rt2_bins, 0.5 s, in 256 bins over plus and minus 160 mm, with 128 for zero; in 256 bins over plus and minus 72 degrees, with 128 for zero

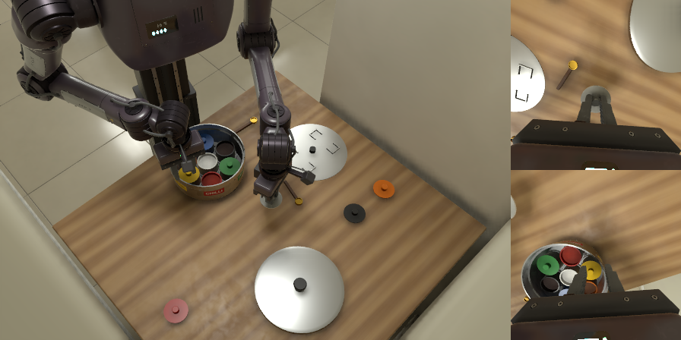R 225 -74 979, 0 0 -100, -4 -100 0, 34. L 369 99 932, 0 0 -100, 53 -85 0, 15. Base. Camera 907 -238 2016, -48 26 -84, 47 88 0

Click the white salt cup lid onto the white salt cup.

0 209 81 119 128 128 113 177 66 98 159 128 128 128 255 128 128 128
